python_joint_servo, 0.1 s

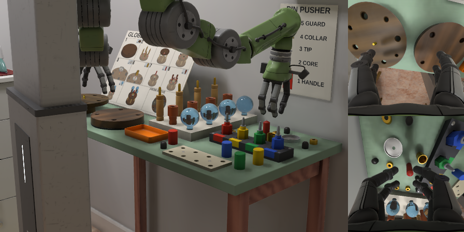R joints -16 11 45 48 135 134 -59, 548 -46 97, -5 7 -100, -90 -44 2, 31, tips 18 -23 146, 18 23 147, -18 23 146, -18 -23 147. L joints 69 -35 67 81 60 -148 102, 196 494 109, 0 0 -100, 34 -94 0, 126, tips 18 74 147, 18 -74 147, -18 -74 147, -18 74 147. Torso joints 750. Base. Camera -422 -1125 448, 49 84 -25, 86 -50 0
right.servo_j([-0.271, 0.195, 0.785, 0.838, 2.357, 2.343, -1.034])
right.gripper.move(0.031)
right.move_thumb(0.018, -0.023, 0.146)
right.move_index(0.018, 0.023, 0.147)
right.move_middle(-0.018, 0.023, 0.146)
right.move_ring(-0.018, -0.023, 0.147)
left.servo_j([1.201, -0.616, 1.169, 1.420, 1.056, -2.590, 1.775])
left.gripper.move(0.126)
left.move_thumb(0.018, 0.074, 0.147)
left.move_index(0.018, -0.074, 0.147)
left.move_middle(-0.018, -0.074, 0.147)
left.move_ring(-0.018, 0.074, 0.147)
torso.move(0.750)
base.move(0.000, 0.000, 0.000)

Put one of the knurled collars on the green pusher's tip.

right.servo_j([-0.296, 0.368, 0.614, 0.759, 2.485, 2.195, -0.967])
right.move_index(0.018, 0.024, 0.147)
right.move_middle(-0.018, 0.024, 0.147)
right.move_ring(-0.018, -0.024, 0.147)
left.servo_j([1.202, -0.617, 1.170, 1.420, 1.057, -2.591, 1.775])
